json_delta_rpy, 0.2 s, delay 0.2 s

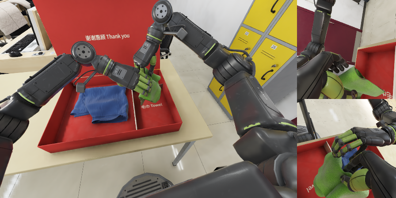R 486 -132 214, 5 -12 -99, -41 90 -14, 2, tips 18 43 123, 19 61 127, 3 58 127, -12 49 122, -28 51 109. L 435 -78 191, 20 -50 -84, 76 62 -19, 59, tips 15 -10 124, 21 -84 125, 4 -84 125, -13 -85 121, -28 -86 109. Base. Head -16 49. Camera 99 -22 523, 63 -18 -75, -28 -96 0

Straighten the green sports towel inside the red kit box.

{"right": {"grip": 0.00}, "left": {"position": {"x": 2.5, "y": -4.7, "z": -9.7}, "grip": 0.57, "thumb": {"thumb_x": -0.1, "thumb_y": -0.6, "thumb_z": 0.0}, "index": {"index_x": 0.0, "index_y": 0.7, "index_z": 0.0}, "middle": {"middle_x": 1.0, "middle_y": -0.2, "middle_z": 0.0}, "ring": {"ring_x": 0.5, "ring_y": 0.9, "ring_z": 0.0}, "little": {"little_x": 0.0, "little_y": 2.1, "little_z": 0.0}}}
